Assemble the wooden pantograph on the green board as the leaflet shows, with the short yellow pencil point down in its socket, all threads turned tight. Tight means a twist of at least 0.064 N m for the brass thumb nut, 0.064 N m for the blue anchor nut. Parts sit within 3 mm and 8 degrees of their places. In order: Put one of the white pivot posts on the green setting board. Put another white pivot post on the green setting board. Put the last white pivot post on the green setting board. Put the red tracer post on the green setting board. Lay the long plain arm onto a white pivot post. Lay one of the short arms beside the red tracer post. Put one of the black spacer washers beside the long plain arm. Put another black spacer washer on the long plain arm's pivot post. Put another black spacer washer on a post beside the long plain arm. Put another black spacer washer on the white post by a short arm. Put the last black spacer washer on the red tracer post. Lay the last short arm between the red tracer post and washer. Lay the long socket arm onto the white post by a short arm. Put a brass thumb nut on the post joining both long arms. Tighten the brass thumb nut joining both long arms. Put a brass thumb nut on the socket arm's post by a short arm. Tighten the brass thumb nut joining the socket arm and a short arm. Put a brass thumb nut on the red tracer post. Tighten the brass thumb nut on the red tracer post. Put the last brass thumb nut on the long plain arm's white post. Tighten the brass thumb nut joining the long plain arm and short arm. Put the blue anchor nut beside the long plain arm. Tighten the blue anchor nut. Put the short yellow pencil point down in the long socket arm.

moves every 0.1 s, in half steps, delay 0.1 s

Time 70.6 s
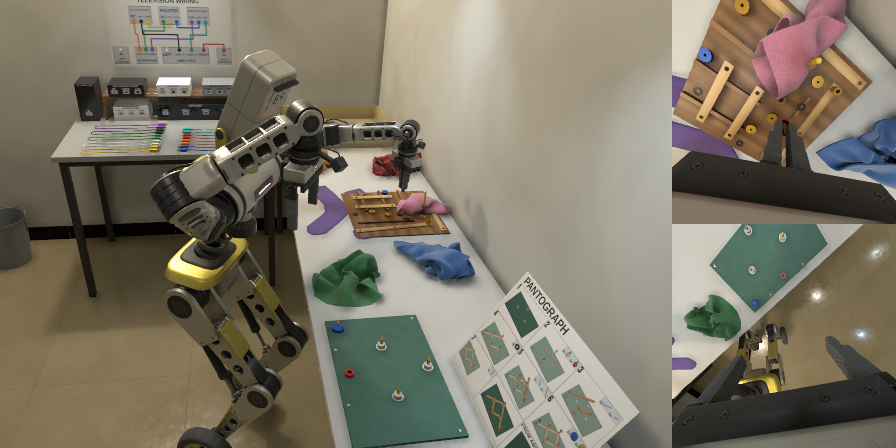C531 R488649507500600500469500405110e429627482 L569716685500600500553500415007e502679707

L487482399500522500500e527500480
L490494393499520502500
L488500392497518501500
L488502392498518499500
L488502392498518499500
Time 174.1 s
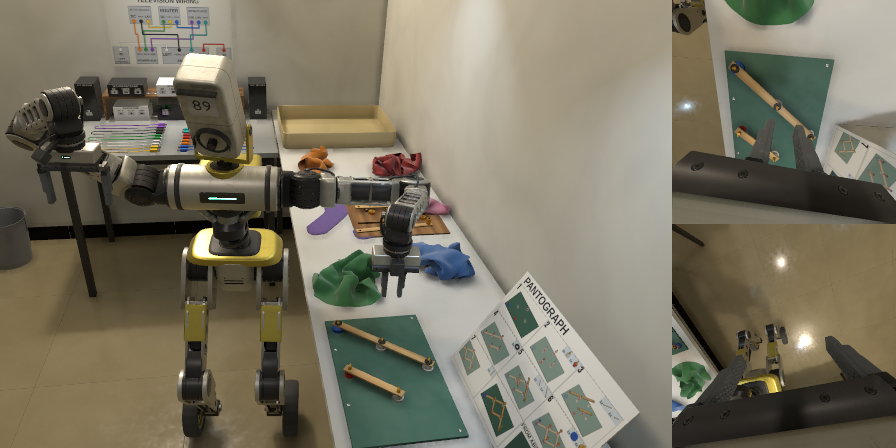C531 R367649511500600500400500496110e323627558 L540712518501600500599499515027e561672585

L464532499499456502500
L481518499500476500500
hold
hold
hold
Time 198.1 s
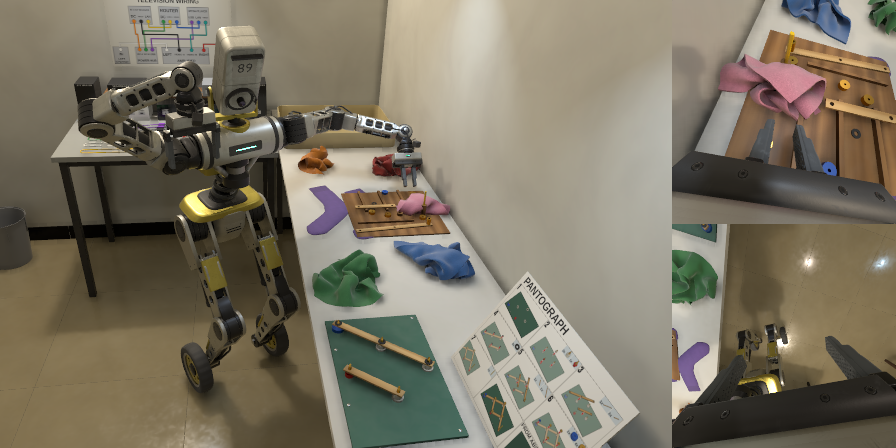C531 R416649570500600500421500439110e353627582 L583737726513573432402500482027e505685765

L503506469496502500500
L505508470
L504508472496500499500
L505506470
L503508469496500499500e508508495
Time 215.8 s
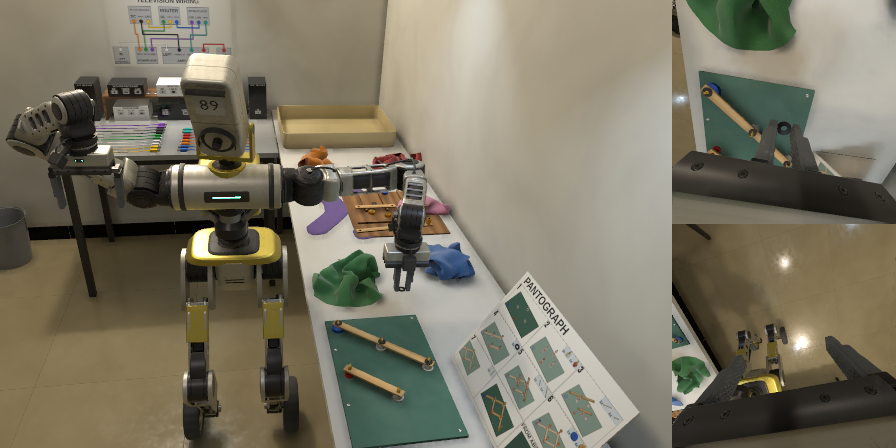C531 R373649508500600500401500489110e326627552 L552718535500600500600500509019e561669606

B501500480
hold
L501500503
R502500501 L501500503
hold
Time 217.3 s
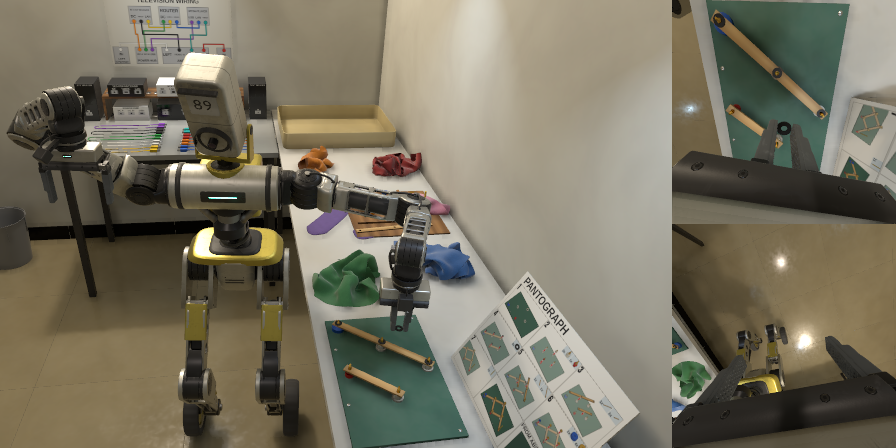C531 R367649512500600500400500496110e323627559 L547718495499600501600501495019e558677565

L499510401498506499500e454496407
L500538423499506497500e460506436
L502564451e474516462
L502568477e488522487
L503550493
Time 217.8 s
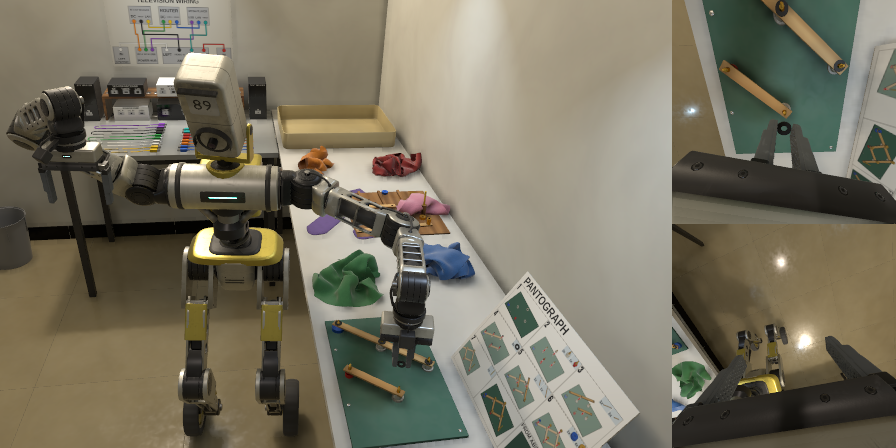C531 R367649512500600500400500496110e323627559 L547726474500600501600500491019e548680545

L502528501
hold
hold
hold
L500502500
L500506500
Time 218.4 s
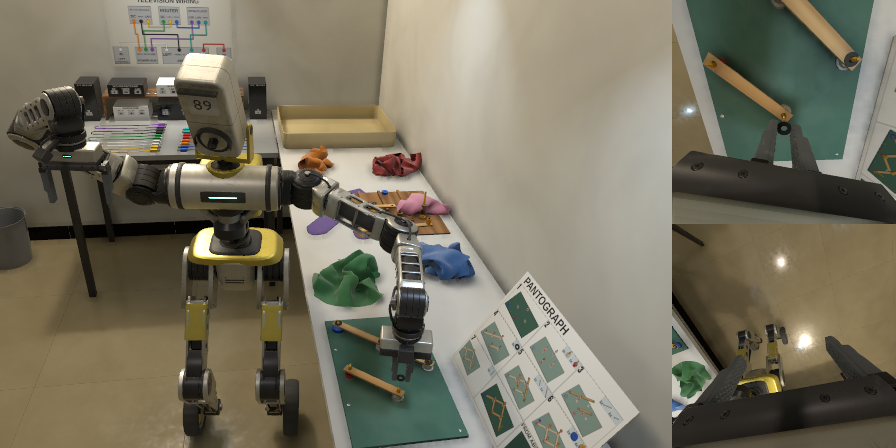C531 R367649512500600500400500496110e323627559 L547733473500600500600500491019e548682545

L500510500
L500512500
L500512500
L500512500
L500512500
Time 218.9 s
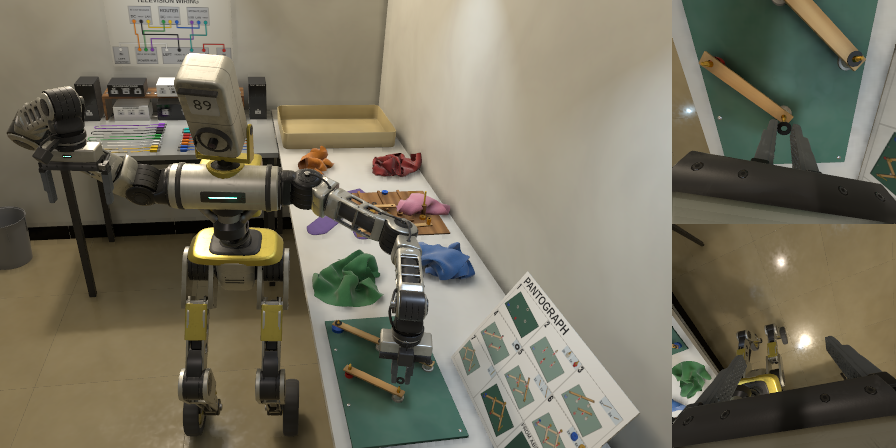C531 R367649512500600500400500496110e323627559 L547736473500600500600500491019e548684545

L500512500
L500510500
L500510500
L500512500500500500490
L500512500
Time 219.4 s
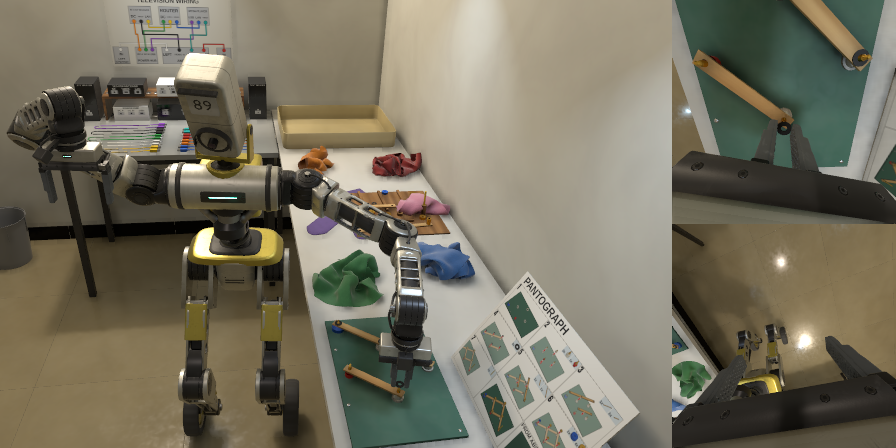C531 R367649512500600500400500496110e323627559 L547739473500600500600500491019e547685545

L500512500
L500512500
L500512500
L500510500
L500510500
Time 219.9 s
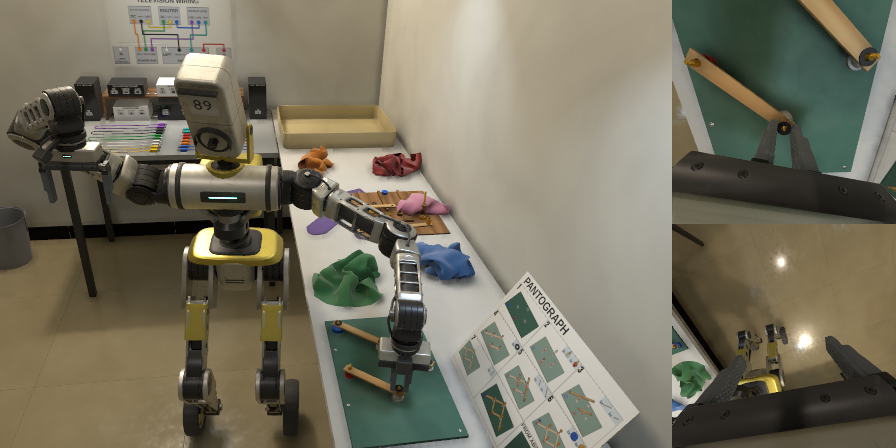C531 R367649512500600500400500496110e323627559 L547742473500600500600500491019e547686545

L500512500
L500510500
hold
hold
L500500500500500500511
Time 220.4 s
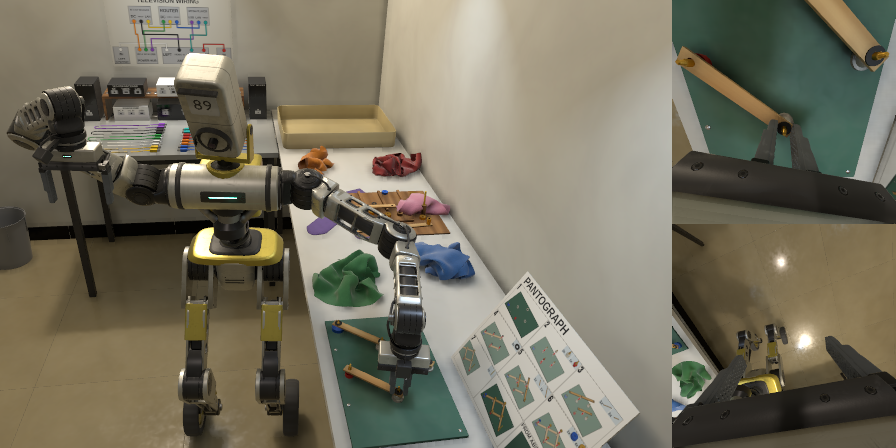C531 R367649512500600500400500496110e323627559 L547744473500600500600500491019e547686545

hold
hold
hold
L500496500
L500476500
L502452501
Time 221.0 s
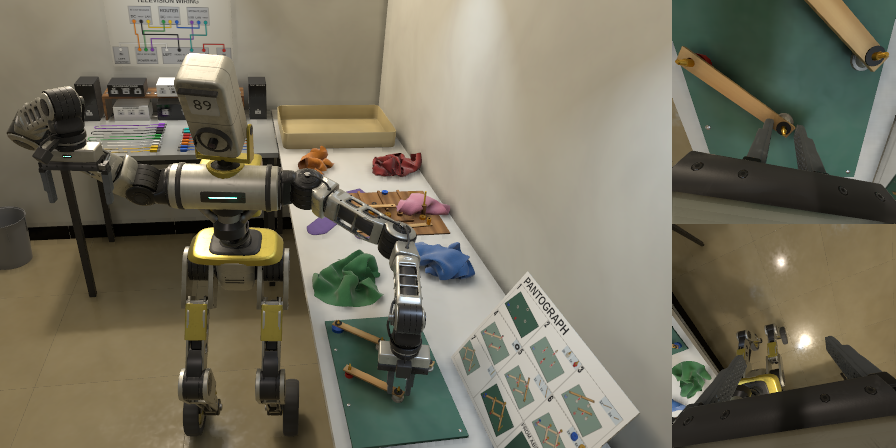C531 R367649512500600500400500496110e323627559 L547744473500600500600500491030e547686545

L502424501
L499406504500500500497
L496406528500502500500
L496422556499504502500
L496454584499508502500
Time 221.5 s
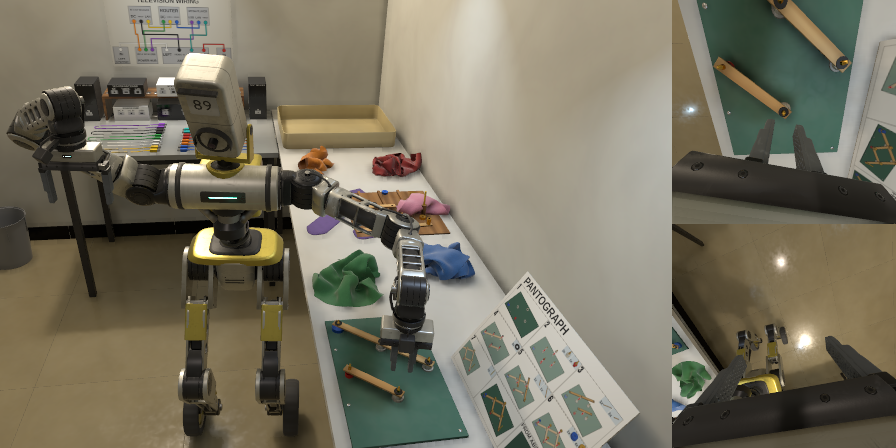C531 R367649512500600500400500496110e323627559 L547722477500600500599499490027e551679550

L493484602502510501500
L491500612502510501500
L491502612502508501500
L489502612502508501500
L490502605502508501500
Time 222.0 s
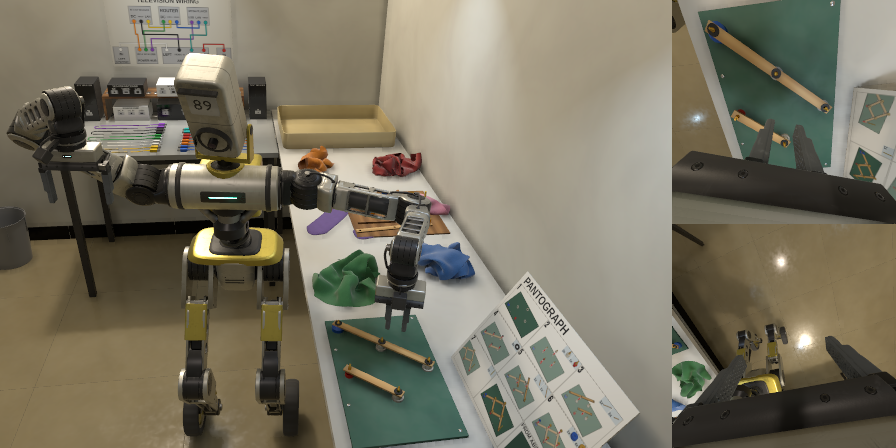C531 R367649512500600500400500496110e323627559 L545718501501600499598499483027e560676571

L493502585501508503500
L496502561501506503500
L496502533
hold
hold
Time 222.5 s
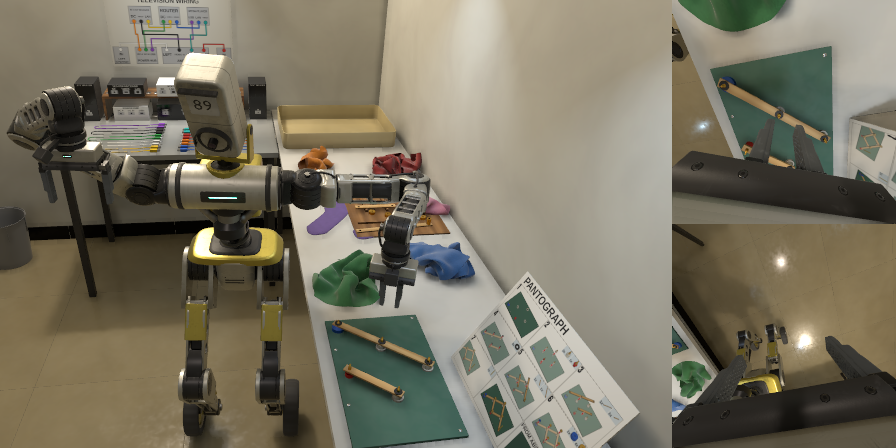C531 R367649512500600500400500496110e323627559 L543718520500600499597500477027e562671590

hold
B500500502
B500500507
B500500515
B500500524
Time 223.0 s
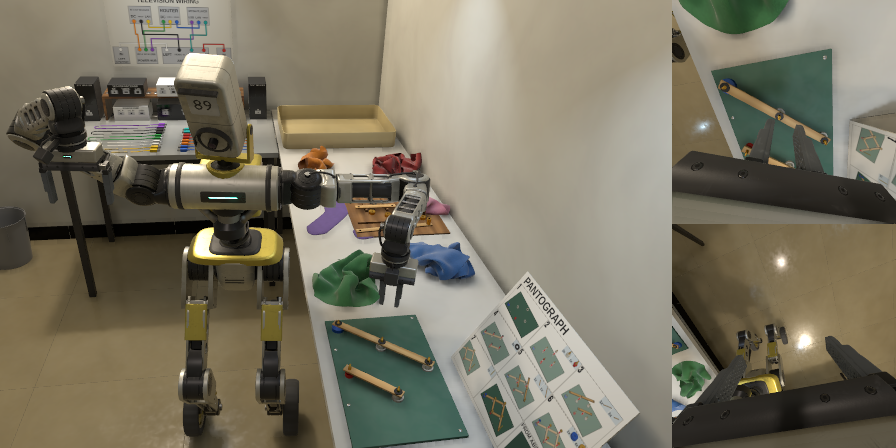C531 R368649512500600500400500495110e323627558 L543718521500600500597500478027e562671591

L501500503 B500500532
B500500540
B500500547
R503500499 L502502501 B500500554
B500500560
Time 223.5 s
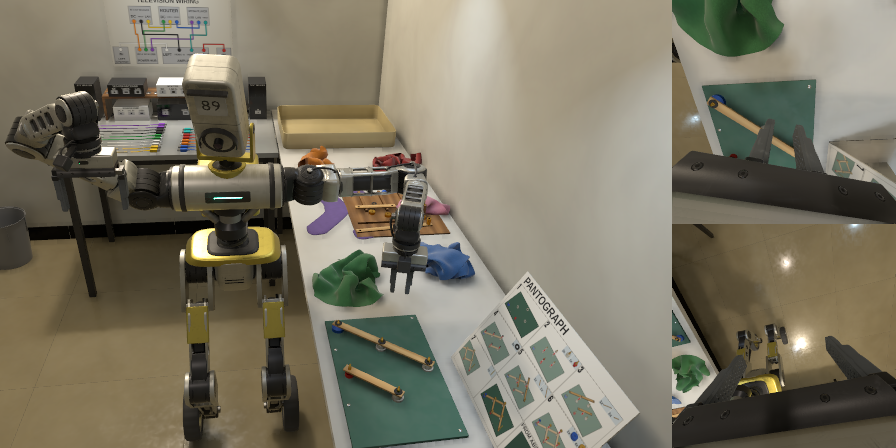C531 R379649504500600500402500483110e329627544 L552718536500600500600500490027e561671608

L502500501 B500500565
B500500570
B500500575
B500500578
B500500581
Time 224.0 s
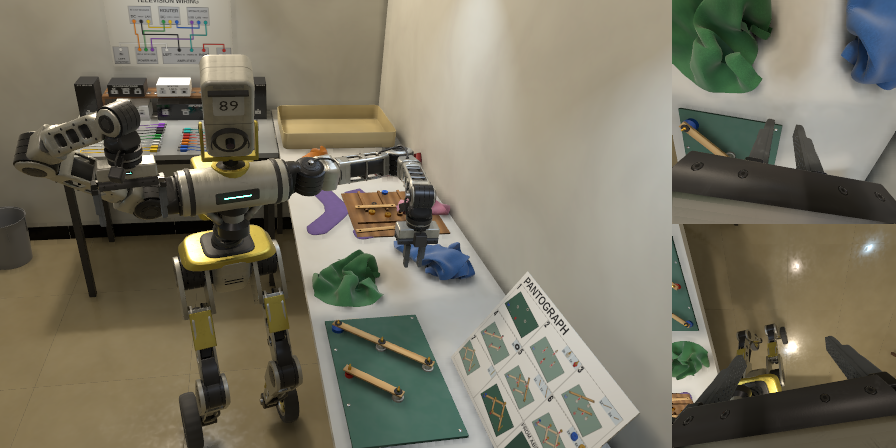C531 R404649494500600500409500459110e346627521 L564718568500600500599500515027e555671640

L499500502 B500500583
B500500584
B500500584
B500500584
B500500582
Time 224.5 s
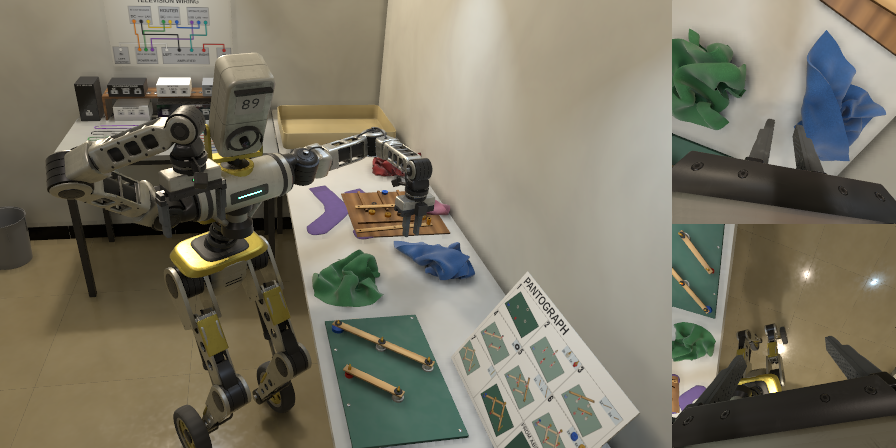C531 R440649491500600500428500431110e380627495 L566718615500600499588500547027e531671682

B500500580
B500500577
B500500573
B500500569
L501500498 B500500564
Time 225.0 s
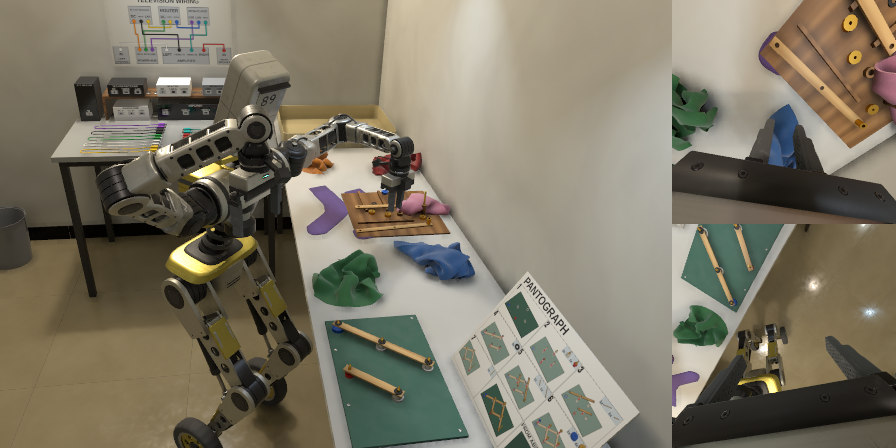C531 R470649498500600500450500413110e410627485 L555718652500600499571500570027e503671706

B500500558
B500500551
B500500544
B500500536
B500500529
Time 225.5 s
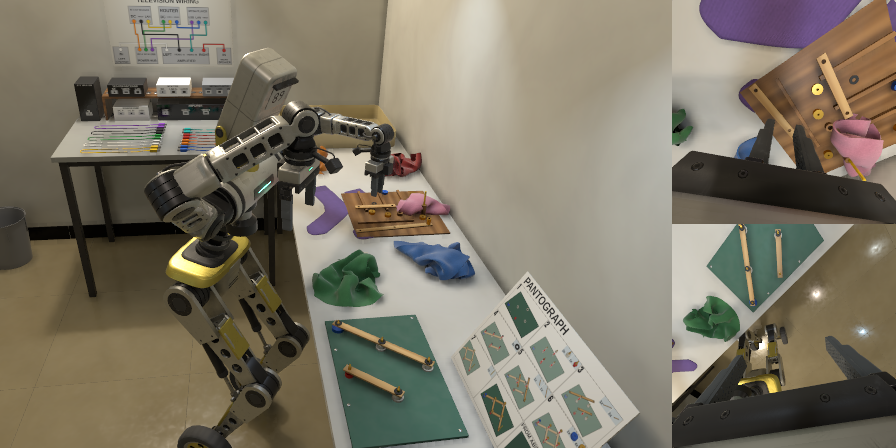C531 R489649508500600500468500405110e431627483 L542718675500600499556500583027e483671718

R499500497 L501500498 B500500521
B500500513
L501500498
hold
hold
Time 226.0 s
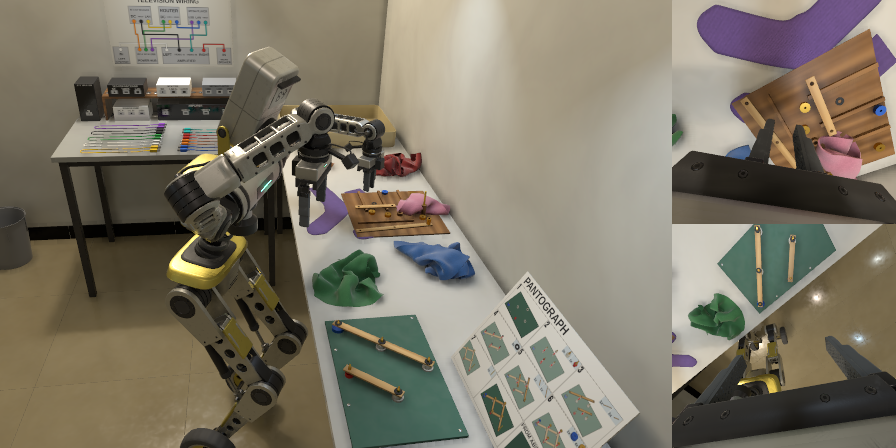C531 R493649511500600500474500404110e436627483 L538718681500600500551500586027e477671720

hold
L501500503
L505500519500502500500
L510500540500506500500
L518500565500508500500
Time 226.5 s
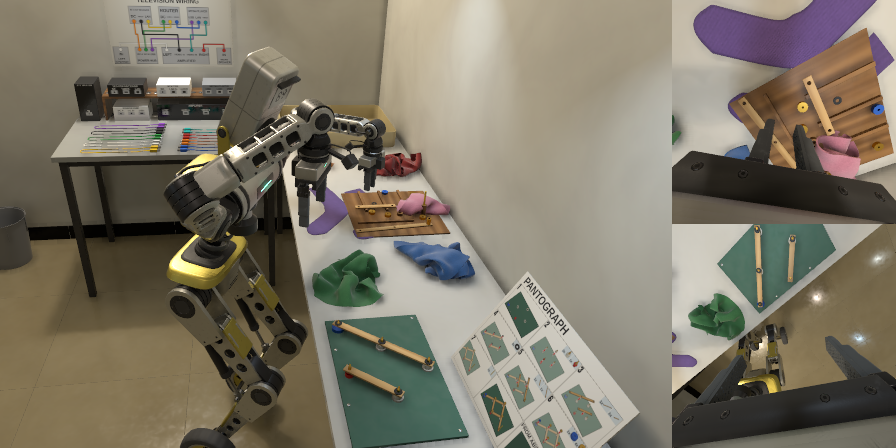C531 R493649511500600500474500404110e436627483 L539718683500600500552500585027e477671720

L524500582500510500500
L525500591500512500500
L525506591502512501500
L524524582503510499500
L521548568501508498500
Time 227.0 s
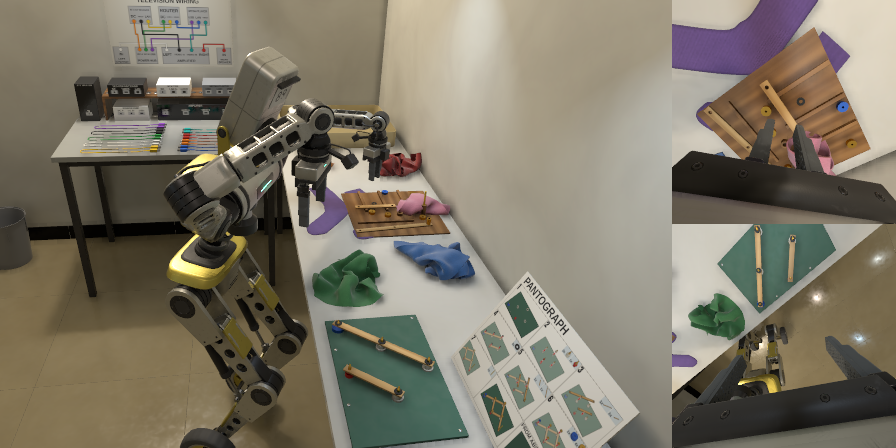C531 R493649511500600500474500404110e436627483 L546720707500600500561500579027e475670720

L511572543
L504582517502502501500
L501570503
L500548500501500498500
L498524499
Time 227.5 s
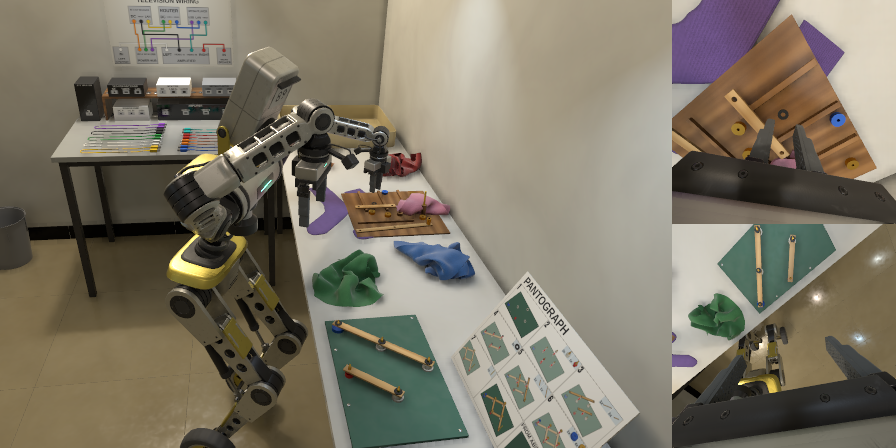C531 R493649511500600500474500404110e436627483 L547737713499600500563500578027e476671720

hold
hold
hold
L503520497
L504542495
L503552497
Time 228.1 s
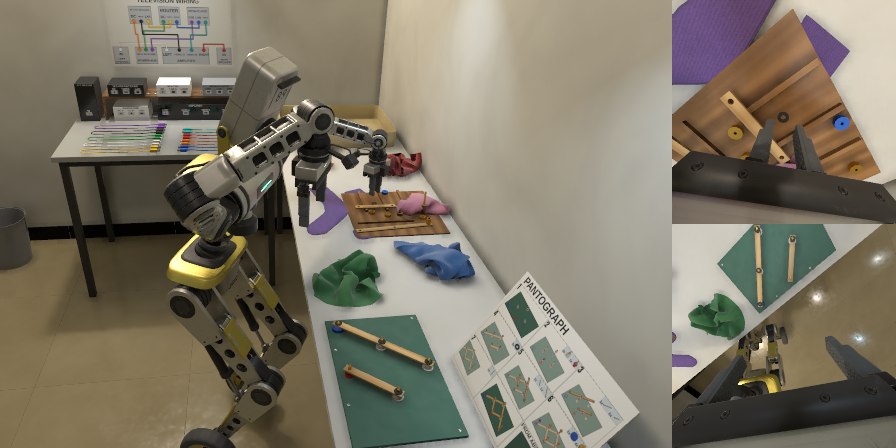C531 R493649511500600500474500404110e436627483 L547740713500600500563500578027e477671720

L501544498
L501528498
L500514500
hold
hold
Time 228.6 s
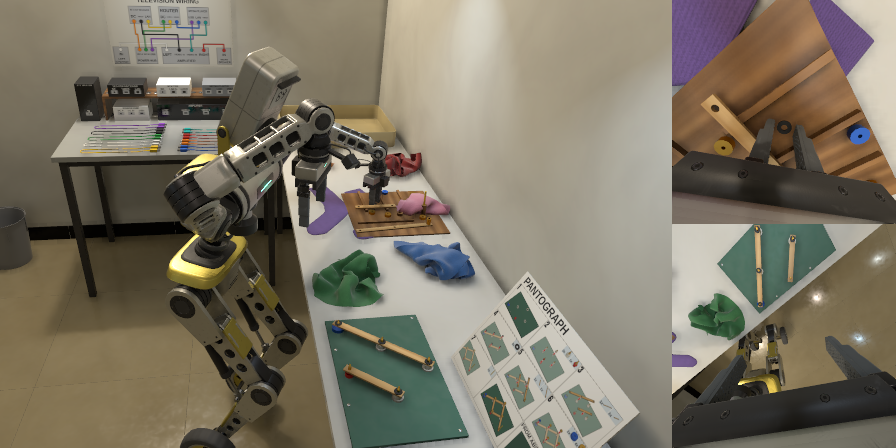C531 R493649511500600500474500404110e436627483 L548750712500600500563500578027e479673719

L500500500499500502492
hold
hold
hold
L500500500500500500494
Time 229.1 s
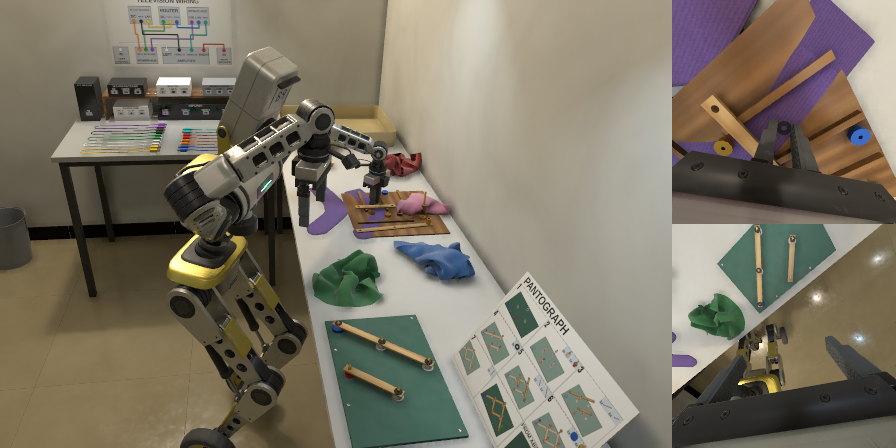C531 R493649511500600500474500404110e436627483 L548750712499600500563501578020e479673719

hold
hold
hold
L500478500
L500452500
L500422500
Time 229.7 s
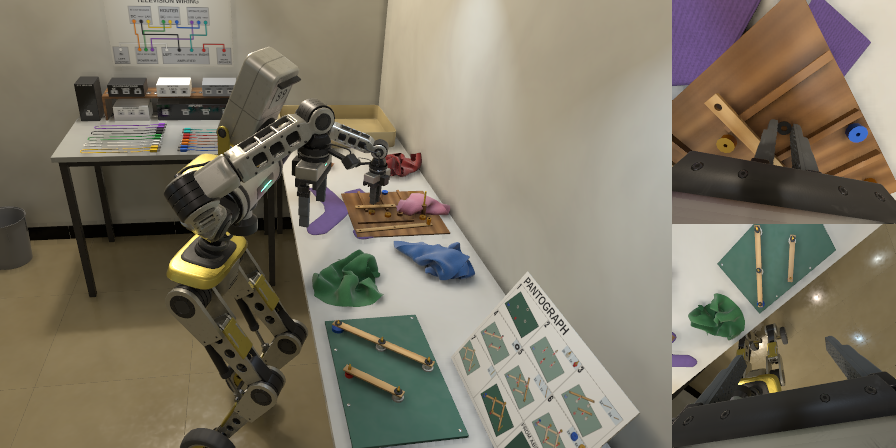C531 R493649511500600500474500404110e436627483 L548747712500600500563500578019e479673719

L501404498
L501400485
L503406469500502500500
L508428441500512500500
L513454417500522500500
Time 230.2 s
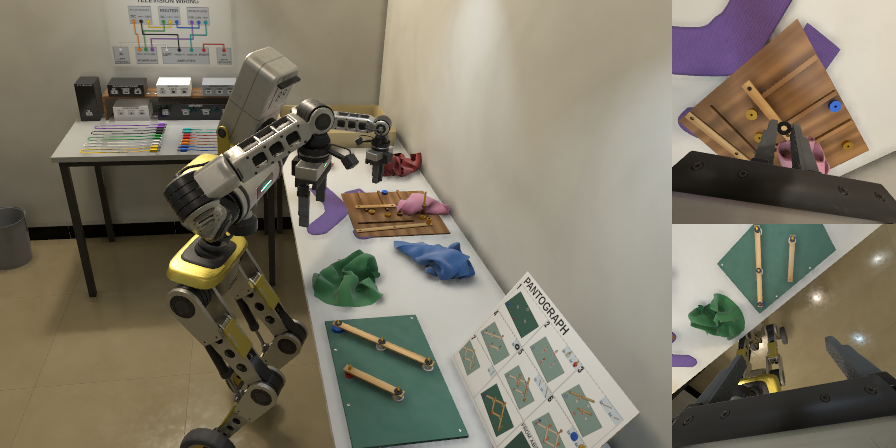C531 R493649511500600500474500404110e436627483 L548722708500600500564500577019e476670720

L515480401500524500500
L515494394500522500500
L513500394500522500500
L515500394500522500500e559516474
L515500394500522500500e564512467
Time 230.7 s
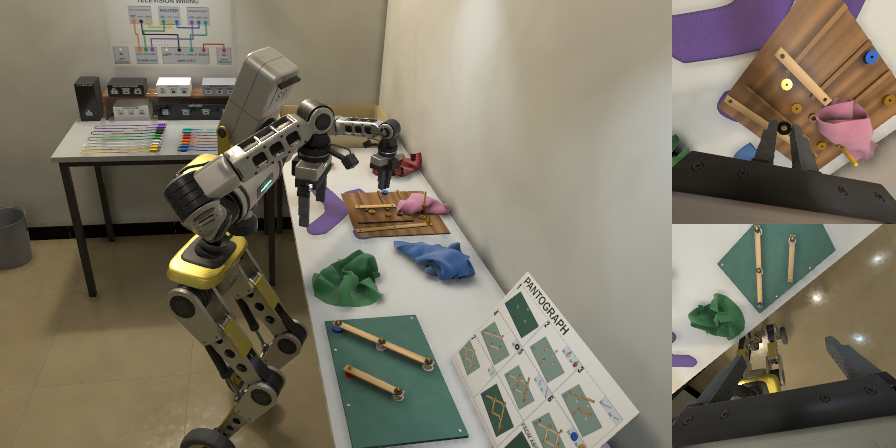C531 R493649511500600500474500404110e436627483 L552718678500600501580500560019e491676714

L515500394500522500500
L512502395500522500500
L513500400498520499500
L511500421498516499500
L507500447500510500500
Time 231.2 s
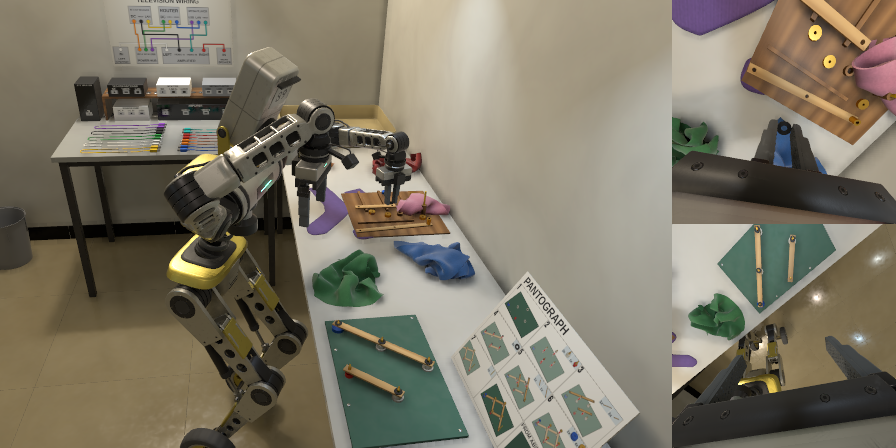C531 R493649511500600500474500404110e436627483 L556718654501600500589499545019e505679705

L504500474500506500500
hold
hold
hold
B500500497
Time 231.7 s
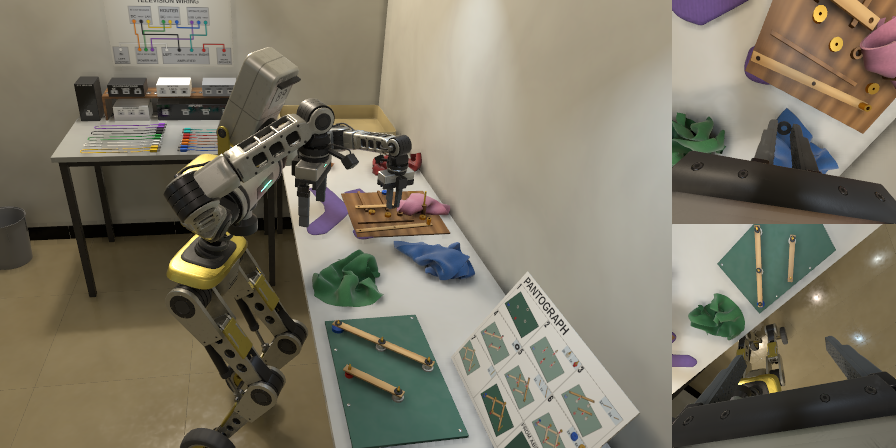C531 R493649511500600500474500404110e436627483 L557718649501600500591499542019e510680701

B500500490
B500500478
L499500497 B500500466
R499500497 L500500496 B500500455
B500500446
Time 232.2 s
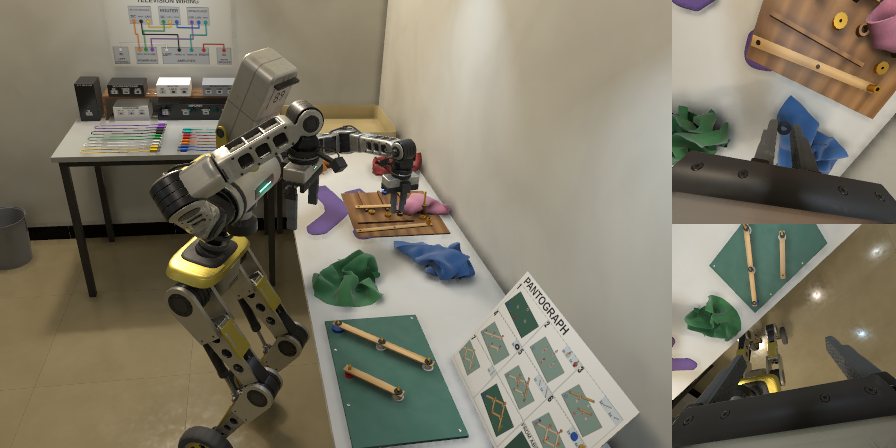C531 R487649506500600500466500406110e429627483 L560718639501600500594499535019e516680696

R498500499 B500500438
B500500432
L501500498 B500500426
B500500422
B500500420
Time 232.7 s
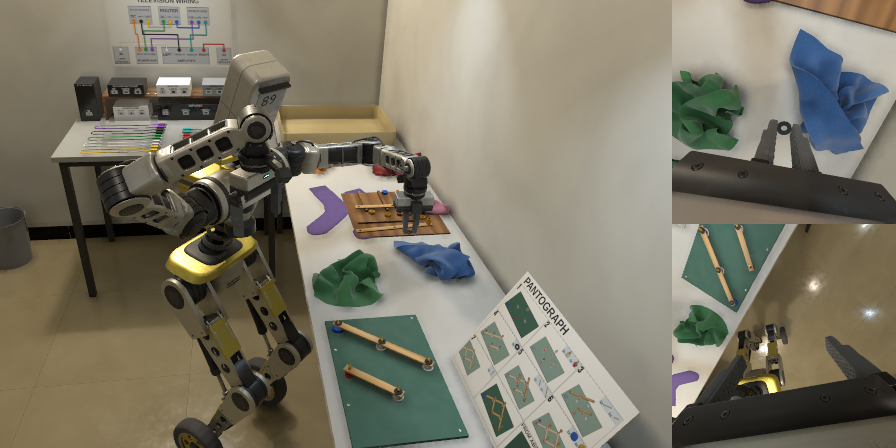C531 R462649495500600500444500417110e402627486 L566718606501600500599499511019e537680673

R498500499 B500500420
B500500422
B500500426
B500500431
R502500501 B500500438
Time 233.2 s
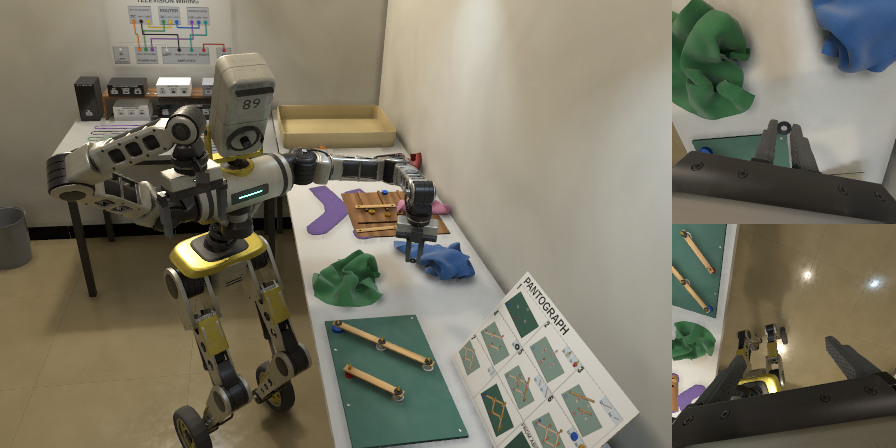C531 R429649491500600500421500438110e366627503 L562718563501600500598499479019e556680633

B500500446
L501500503 B500500455
B500500466
R502500501 B500500477
B500500489
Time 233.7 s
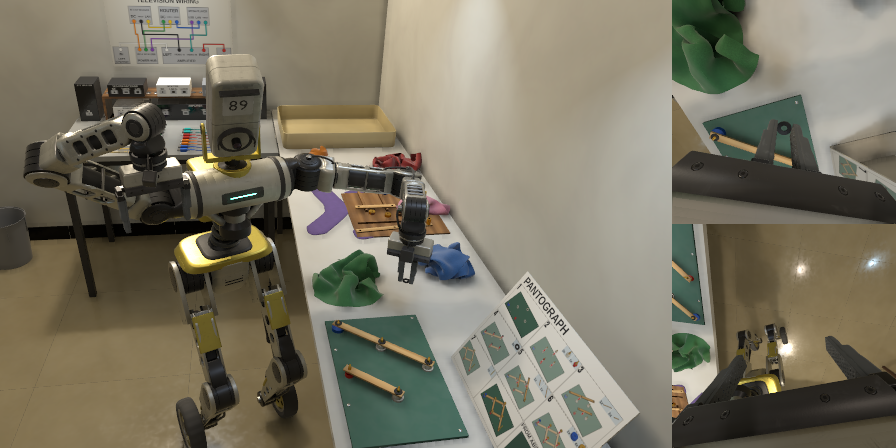C531 R413649492500600500413500451110e352627514 L556718544501600500594499465019e560680614

R503500499 L501500503
hold
hold
hold
L487500482500504500500
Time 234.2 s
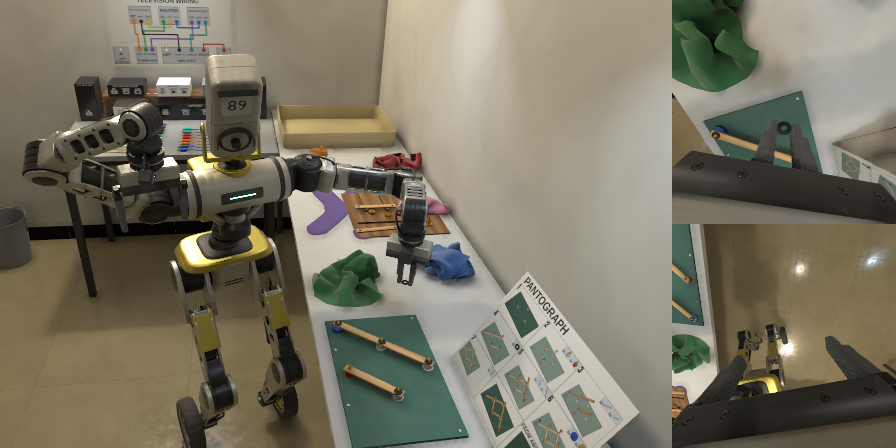C531 R413649492500600500413500451110e352627514 L556718544501600500593499464019e560680614

L473500460500510500500
L456500436500516500500
L447500422500518500500
L441500413500520500500e482494407
L441500413500520500500e477484410
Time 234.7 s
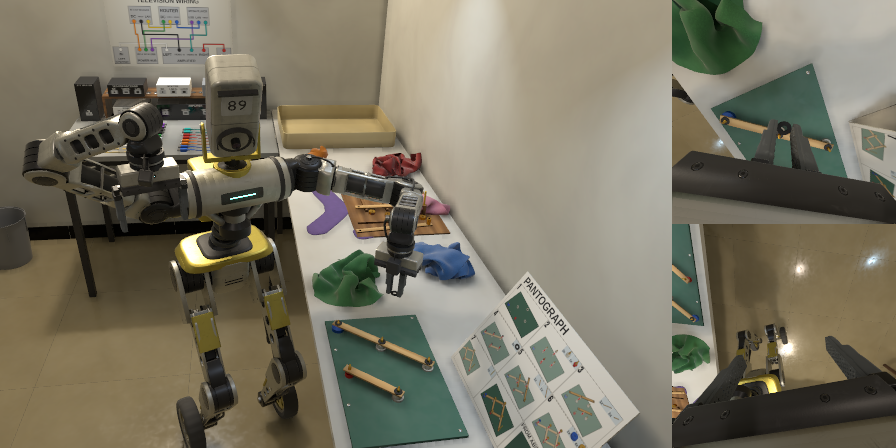C531 R413649492500600500413500451110e352627514 L544718527500600500588500452019e558681595

L441498413498522499500e471488414
L441500413498522499500e463494413
L441500413500520500500e455496412
L441500413500520500500e448494413
L439502412497522501500e442492418
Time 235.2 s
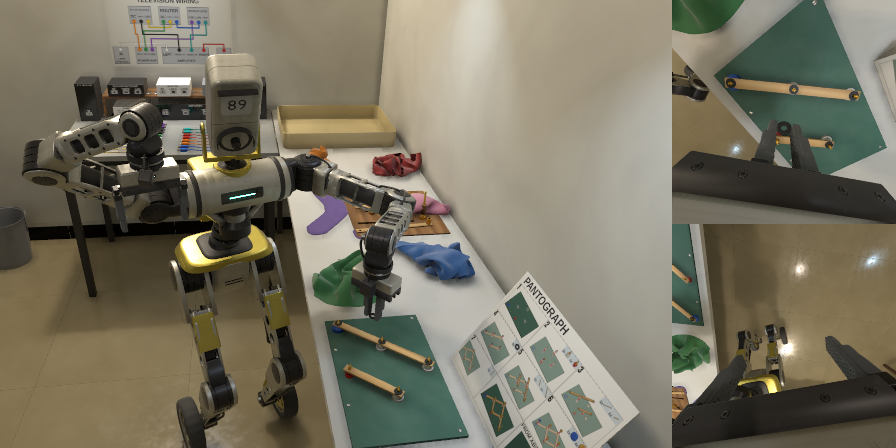C531 R413649492500600500413500451110e352627514 L530718506500600501578500437019e550679576

L442508418497522501500e439492425
L457540439498516499500
L475570460500508500500
L490570481
L498552495
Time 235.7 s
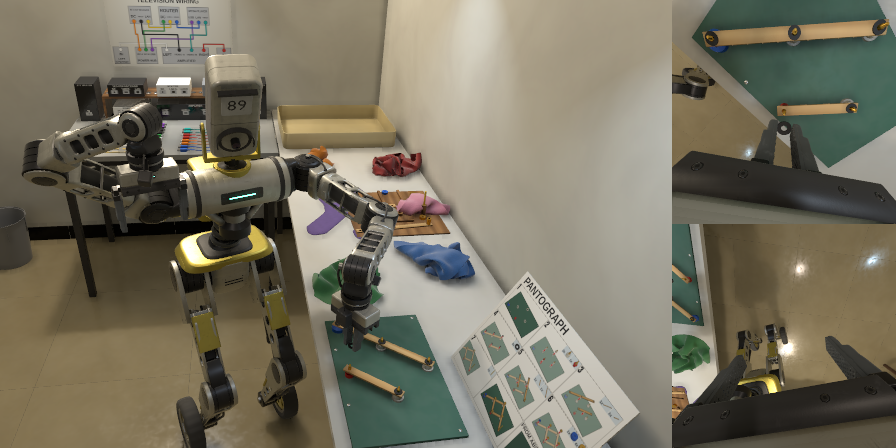C531 R413649492500600500413500451110e352627514 L519728489500600501568501427019e536680559

L500528500498500499500
hold
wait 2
L499502502
L499506502
L500510500
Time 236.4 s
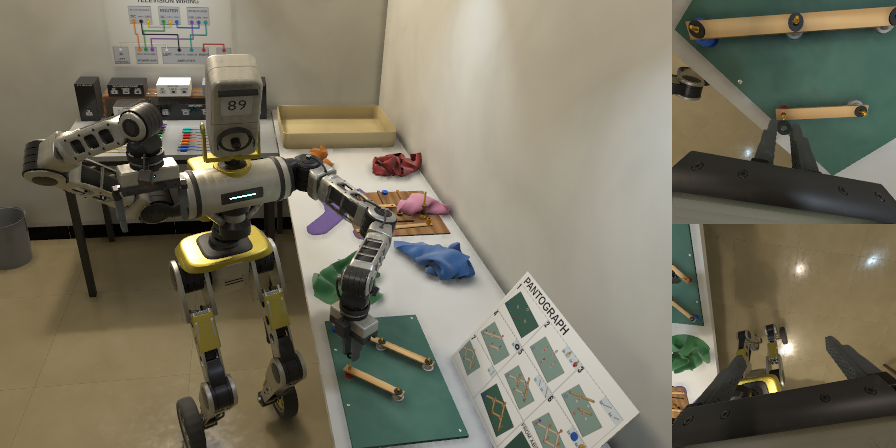C531 R413649492500600500413500451110e352627514 L519733489500600500568500427019e536683559

L502512501
L500512500
L500512500
L500512500
L500512500
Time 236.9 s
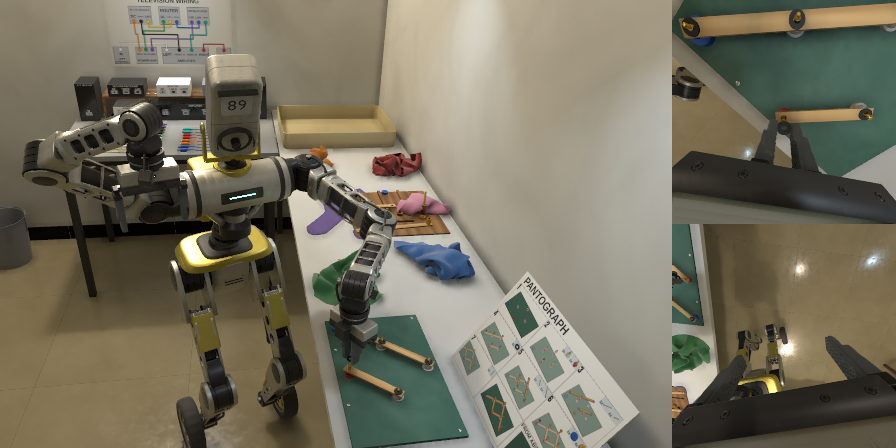C531 R413649492500600500413500451110e352627514 L519736489500600500568500427019e536685559

L500512500
L500512500
L500510500500500500490
L500510500
L500512500
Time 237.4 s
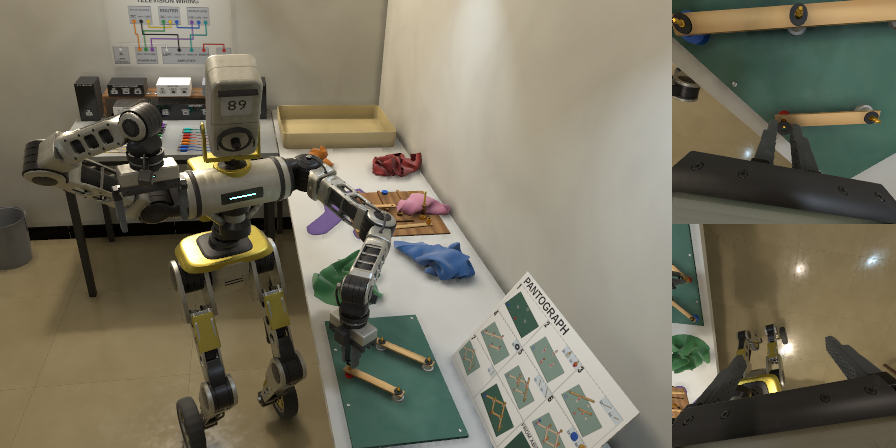C531 R413649492500600500413500451110e352627514 L519739489500600500568500427019e535687560

L500512500
L500512500
L500512500
L500512500
L500510500
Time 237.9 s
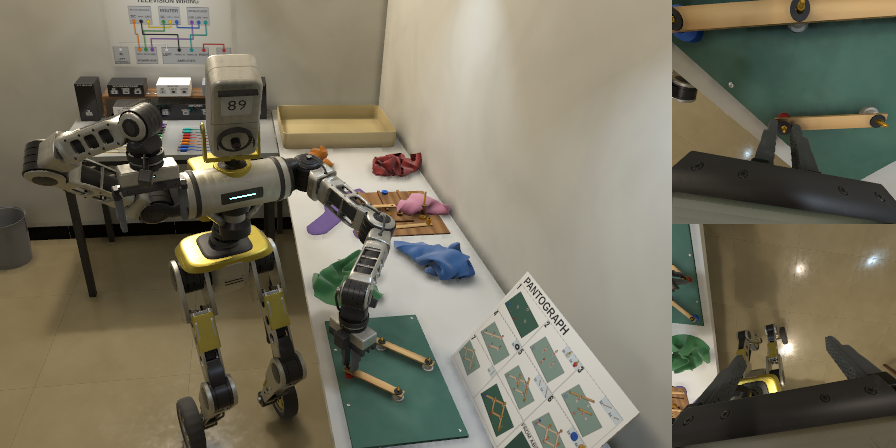C531 R413649492500600500413500451110e352627514 L519743489500600500568500427019e535688560

L500508500
hold
hold
hold
L500500500500500500511
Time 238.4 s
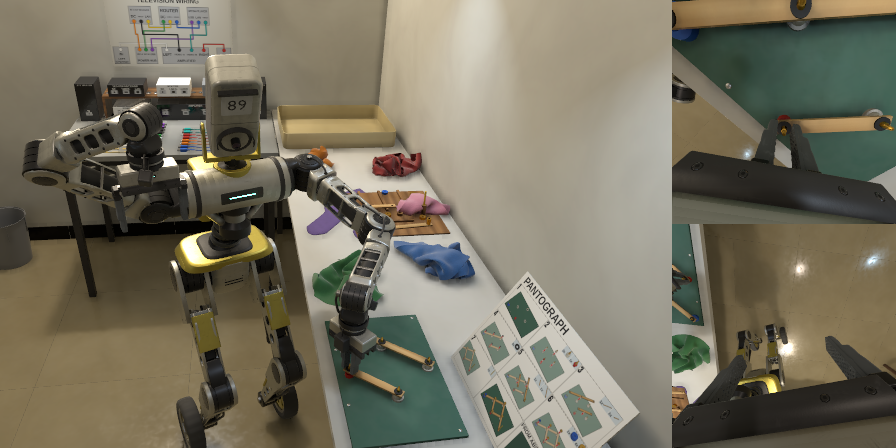C531 R413649492500600500413500451110e352627514 L519744489500600500568500427019e535688560

hold
hold
hold
L500488500
L500468500
L500444500
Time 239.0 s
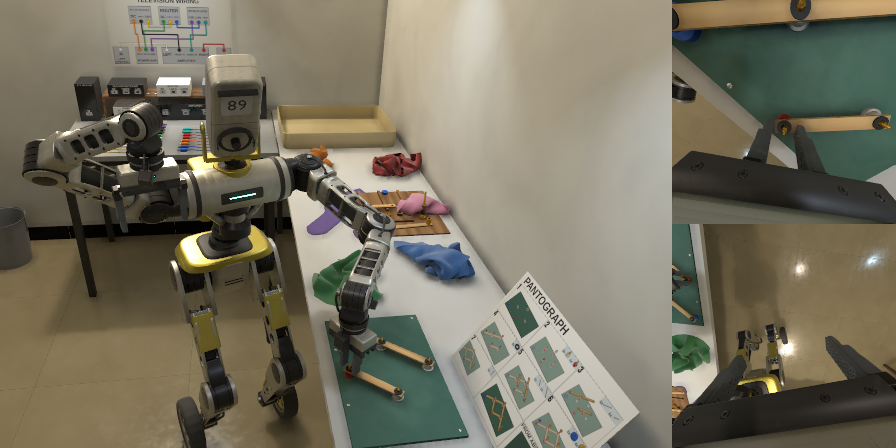C531 R413649492500600500413500451110e352627514 L519742489500600500568500427030e535688560

L500422500
L507408509500496500500
L518410526500490500500
L533432547500478500500
L547464567500464500500
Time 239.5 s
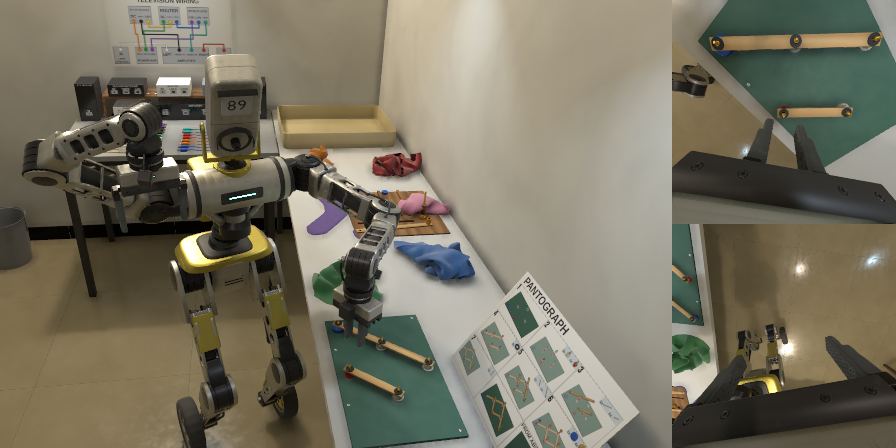C531 R413649492500600500413500451110e352627514 L523720495501600499574499433030e541678563

L555488581502458501500
L559498587502456501500
L559502587502456501500
L559502587500456500500
L558500584500456500500
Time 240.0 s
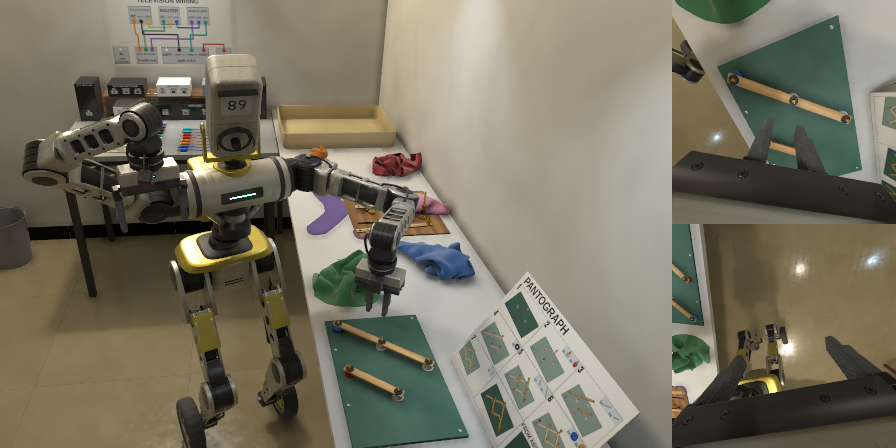C531 R413649492500600500413500451110e352627514 L538718517500600499595499467030e555679586

L558500584502456501500
L558500584501458503500
L558502584500458500500
L549500572500464500500
L538500553502474501500
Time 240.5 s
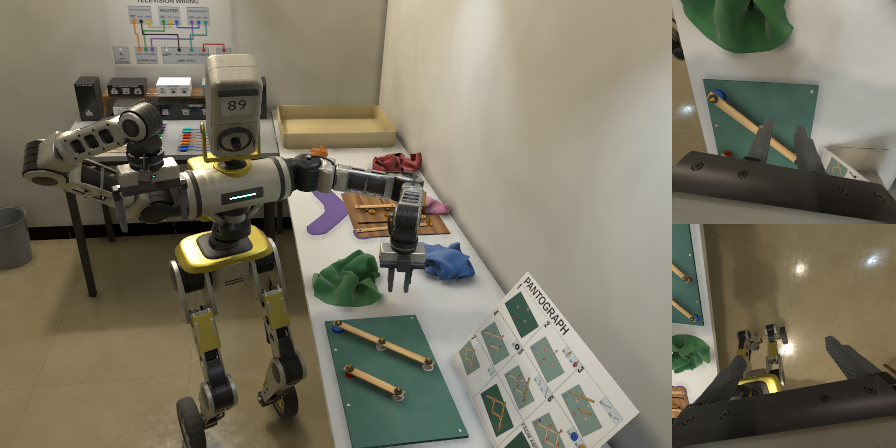C531 R413649492500600500413500451110e352627514 L552718539500600499600500505030e560679610

L522500532502484501500
L509500514
hold
hold
B500500501
B500500507
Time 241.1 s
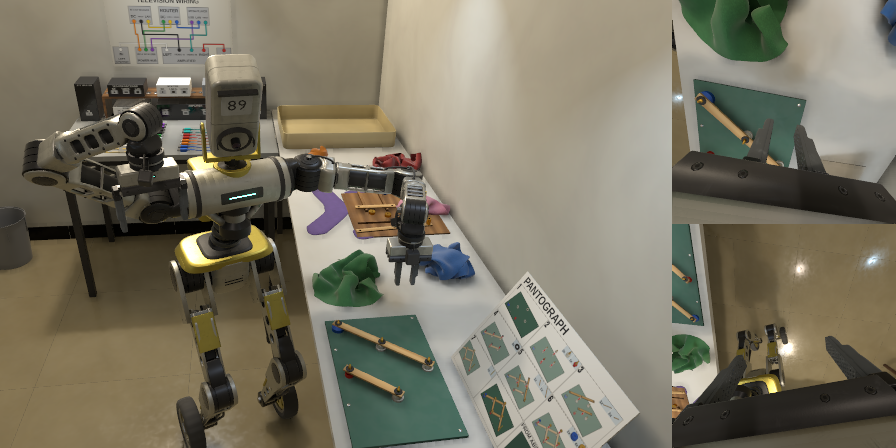C531 R413649492500600500413500451110e352627514 L555718544500600500599500512030e560679614

B500500518
B500500531
R502500501 L502500501 B500500543
L502500501500498500500 B500500554
R502500501 L501500503 B500500563
